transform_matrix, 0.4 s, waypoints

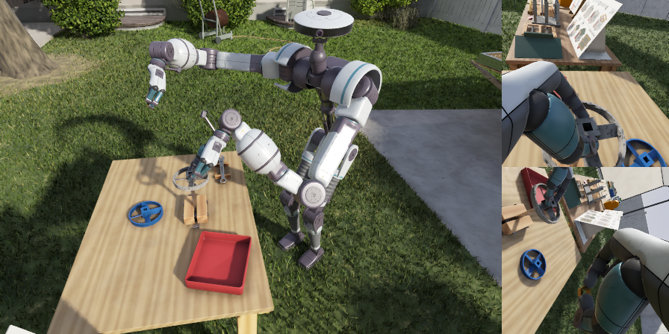R 780 -327 1241, 57 -9 -82, 28 96 9, 5, tips 25 39 133, 27 72 136, 9 56 78. L 779 8 1086, 58 -33 -75, -49 -87 0, 14, tips 22 -33 153, 23 -80 154, 9 -56 81. Base. Camera 1174 859 1786, -51 -63 -59, -78 62 1
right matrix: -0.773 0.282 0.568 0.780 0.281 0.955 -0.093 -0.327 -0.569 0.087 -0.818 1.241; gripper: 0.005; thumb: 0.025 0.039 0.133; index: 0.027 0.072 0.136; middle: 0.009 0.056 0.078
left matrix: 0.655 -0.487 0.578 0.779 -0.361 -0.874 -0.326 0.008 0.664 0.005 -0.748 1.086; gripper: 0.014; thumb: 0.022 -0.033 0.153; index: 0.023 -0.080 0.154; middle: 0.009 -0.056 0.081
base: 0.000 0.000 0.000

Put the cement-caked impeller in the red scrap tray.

right matrix: -0.773 0.282 0.568 0.779 0.281 0.955 -0.093 -0.328 -0.569 0.087 -0.818 1.241; gripper: 0.000; thumb: 0.025 0.048 0.128; index: 0.029 0.064 0.131
left matrix: 0.645 -0.512 0.568 0.779 -0.381 -0.859 -0.343 0.008 0.663 0.005 -0.749 1.095; gripper: 0.000; thumb: 0.024 -0.057 0.146; index: 0.027 -0.056 0.146; middle: 0.009 -0.056 0.080
